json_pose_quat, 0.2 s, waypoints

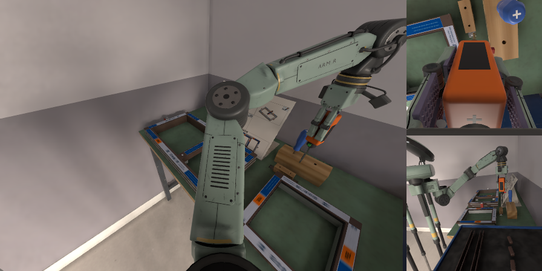R 708 -214 247, -4 -1 -100, 74 -67 -2, 41. Base. Camera 238 29 506, 75 27 -61, 33 -94 0
{"arm": {"position": [0.708, -0.214, 0.247], "rotation": [0.001, -0.915, -0.404, 0.019], "gripper": 0.041}, "base": [0.000, 0.000, 0.000]}

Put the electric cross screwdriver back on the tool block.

{"arm": {"position": [0.729, -0.258, 0.243], "rotation": [-0.005, -0.885, -0.465, 0.015], "gripper": 0.032}}
